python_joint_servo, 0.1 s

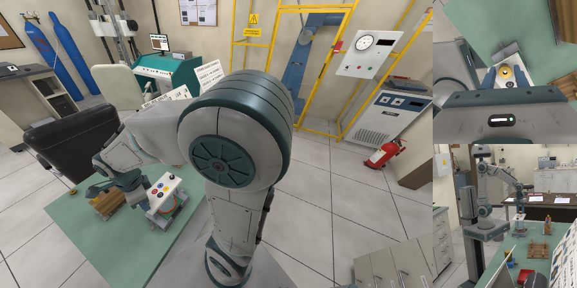R joints -19 -3 11 130 0 53 -59, 339 163 1036, 1 0 -100, 100 -1 1, 40. Torso joints 509. Base. Camera -8 101 1528, 61 -44 -66, -59 -81 0
arm.servo_j([-0.338, -0.048, 0.191, 2.266, 0.001, 0.917, -1.036])
arm.gripper.move(0.040)
torso.move(0.509)
base.move(0.000, 0.000, 0.000)

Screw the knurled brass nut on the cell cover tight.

arm.servo_j([-0.339, -0.049, 0.191, 2.266, 0.001, 0.917, -1.037])
arm.gripper.move(0.004)
